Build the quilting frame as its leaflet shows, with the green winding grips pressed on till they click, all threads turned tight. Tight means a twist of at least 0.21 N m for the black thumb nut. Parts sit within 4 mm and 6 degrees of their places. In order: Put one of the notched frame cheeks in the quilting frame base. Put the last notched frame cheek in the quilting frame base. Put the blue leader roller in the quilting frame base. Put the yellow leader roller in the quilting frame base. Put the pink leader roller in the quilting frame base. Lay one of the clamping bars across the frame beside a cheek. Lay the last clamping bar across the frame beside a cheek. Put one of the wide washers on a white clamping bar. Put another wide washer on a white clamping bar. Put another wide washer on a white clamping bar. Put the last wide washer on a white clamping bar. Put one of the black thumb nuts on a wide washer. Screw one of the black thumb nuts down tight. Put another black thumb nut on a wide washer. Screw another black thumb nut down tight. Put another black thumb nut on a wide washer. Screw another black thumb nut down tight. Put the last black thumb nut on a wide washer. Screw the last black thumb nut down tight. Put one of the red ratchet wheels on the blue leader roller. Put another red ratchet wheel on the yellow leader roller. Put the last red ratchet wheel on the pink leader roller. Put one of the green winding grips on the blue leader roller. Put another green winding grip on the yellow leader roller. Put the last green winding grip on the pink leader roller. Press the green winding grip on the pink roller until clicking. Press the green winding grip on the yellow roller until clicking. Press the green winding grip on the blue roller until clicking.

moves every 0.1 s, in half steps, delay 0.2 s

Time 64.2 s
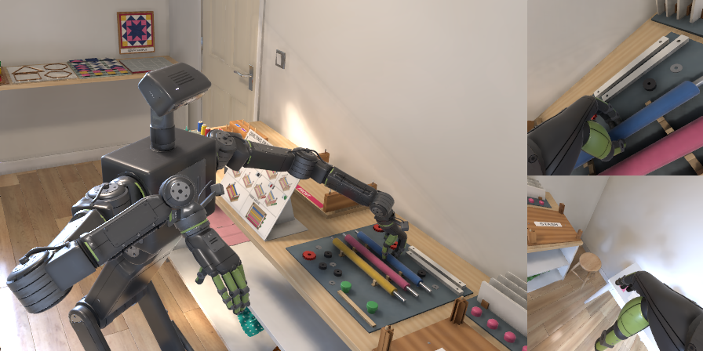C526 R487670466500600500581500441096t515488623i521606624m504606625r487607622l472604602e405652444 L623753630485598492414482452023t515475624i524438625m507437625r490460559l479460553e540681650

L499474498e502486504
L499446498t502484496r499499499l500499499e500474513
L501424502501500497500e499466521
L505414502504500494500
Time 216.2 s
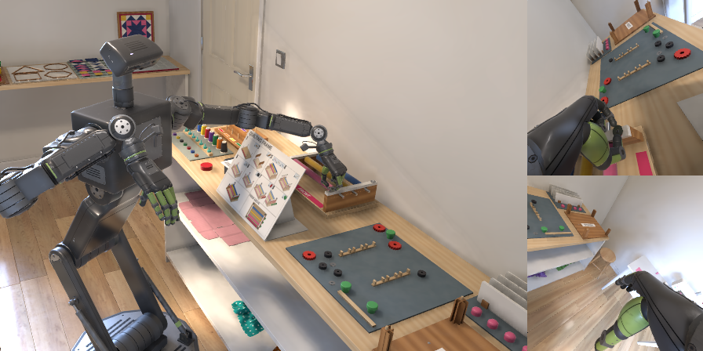C526 R441669543500600500580500440096t515488623i521606624m504606625r487607622l472604602e360652523 L579732708500600500431500573009t517472607i519442608m506456564r490458558l478458552e491675740

L502502499
L499504498
L498504501t501498498
L498504501
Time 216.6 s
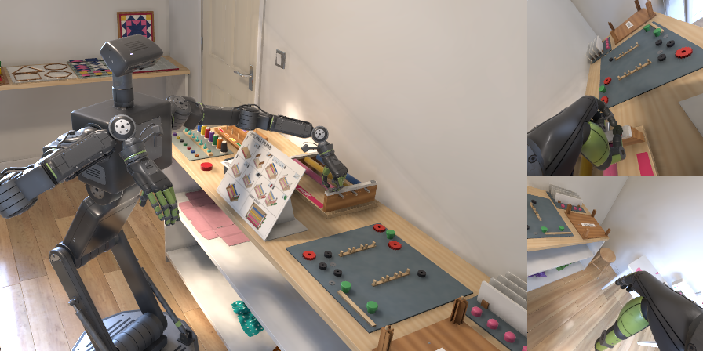C526 R441669543500600500580500440096t515488623i521606624m504606625r487607622l472604602e360652523 L580733708500600500431500573009t517472607i519442608m506456564r490458558l478458552e492676739

L497504499
L497506499
L497506499
L497506499
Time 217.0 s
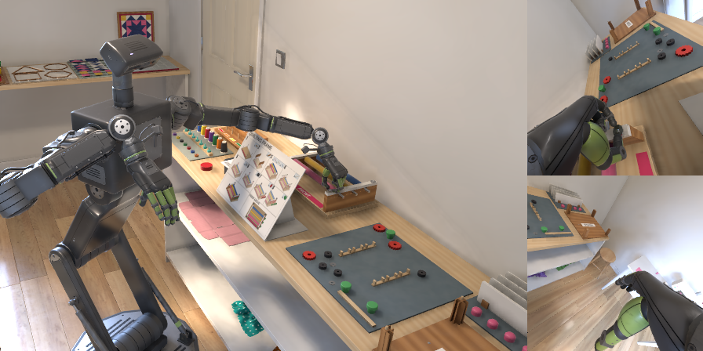C526 R441669543500600500580500440096t515488623i521606624m504606625r487607622l472604602e360652523 L580735708500600500431500573009t518472607i519442608m506456564r490458558l478458552e492676738

L497496499
hold
hold
hold
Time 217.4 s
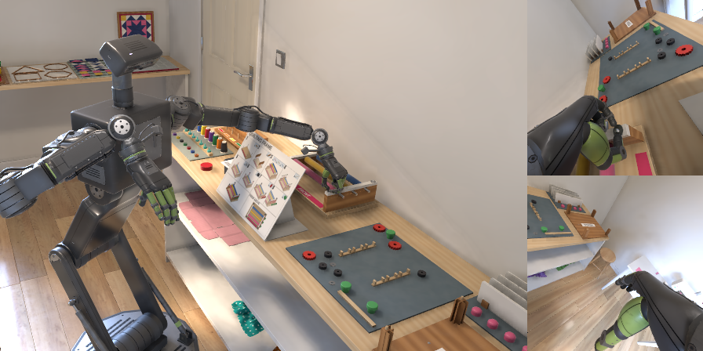C526 R441669543500600500580500440096t515488623i521606624m504606625r487607622l472604602e360652523 L580735708500600500431500573009t518472607i519442608m506456564r490458558l478458552e492676738

hold
hold
Li500504498
Lt500499500i500501500
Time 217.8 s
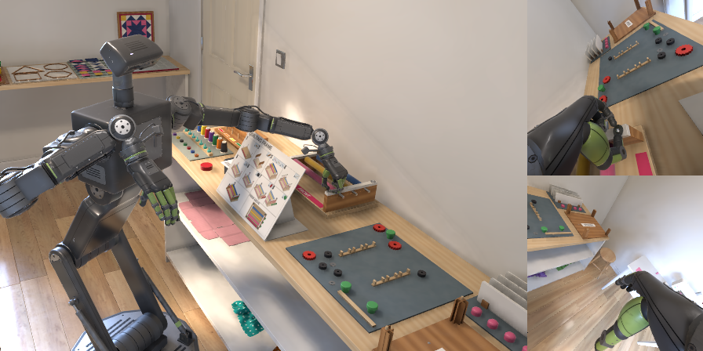C526 R441669543500600500580500440096t515488623i521606624m504606625r487607622l472604602e360652523 L580735708500600500431500573009t518472607i519442608m506456564r490458558l478458552e492676738

Lt500501500i500499500
Lt500504500i500496500
Lt499507501i499493500m500500501
Lt499503499i499490499m500501505r500500503l501502503
